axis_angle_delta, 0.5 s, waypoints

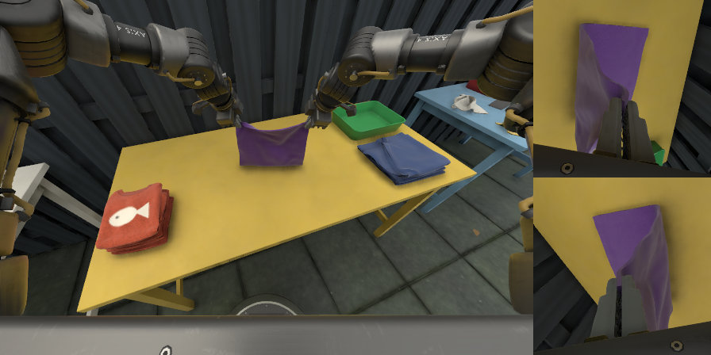R 694 -154 1050, 47 17 -87, -88 2 -47, 3. L 699 103 1052, 46 -19 -87, 88 -2 47, 4. Base. Camera 127 -1 1419, 65 0 -76, 0 -100 0

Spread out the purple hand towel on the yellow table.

right position: 0.2 0.1 0.0; rotation: -0.01 -0.01 1.00 0.5; gripper: 0.0
left position: 0.1 0.2 0.0; rotation: 0.02 0.07 1.00 0.5; gripper: 0.0
base: 0.0 0.0 0.0
